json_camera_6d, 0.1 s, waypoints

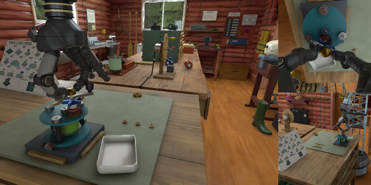R -177 -1 434, -1 93 36, 38 -33 86, 27, tips 0 -27 158, 30 125 157, 0 24 160, -30 123 159. Camera 1223, 1 -93 -35
{"arm": {"position": [-0.177, -0.001, 0.434], "rotation": [-0.923, -0.145, 0.355, 0.384, -0.326, 0.864], "gripper": 0.027, "thumb": [0.000, -0.027, 0.158], "index": [0.030, 0.125, 0.157], "middle": [0.000, 0.024, 0.160], "ring": [-0.030, 0.123, 0.159]}}

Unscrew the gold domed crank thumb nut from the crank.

{"arm": {"position": [-0.176, -0.002, 0.433], "rotation": [-0.403, -0.333, 0.852, 0.915, -0.136, 0.380], "gripper": 0.027, "thumb": [0.000, -0.027, 0.158], "index": [0.030, 0.125, 0.157], "middle": [0.000, 0.024, 0.160], "ring": [-0.030, 0.125, 0.157]}}
